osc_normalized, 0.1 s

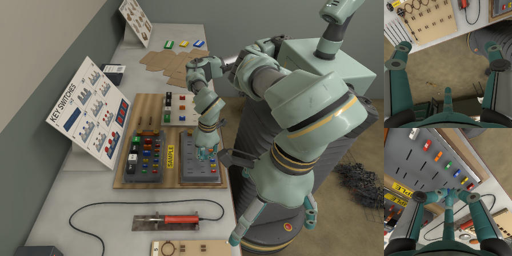R 439 95 89, 0 0 -100, -2 100 0, 0, tips 0 -9 145, 5 5 144, -4 6 144. L 430 440 353, 0 0 -100, 0 -100 0, 142, tips 0 82 147, 71 -41 147, -71 -41 147. Base. Camera 617 605 754, -17 -69 -70, -98 21 4

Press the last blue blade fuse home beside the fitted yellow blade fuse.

[0.005, 0.021, -0.038, -0.003, 0.000, -0.050, 0.29, 0.000, 0.000, 0.000, 0.000, 0.000, 0.000, 0.000, 0.000, 0.000, 0.000, 0.000, 0.000, 0.000, 0.000, 0.000, -1.00, 0.000, 0.000, 0.000, 0.000, 0.000, 0.000, 0.000, 0.000, 0.000, 0.000, 0.000, 0.000]
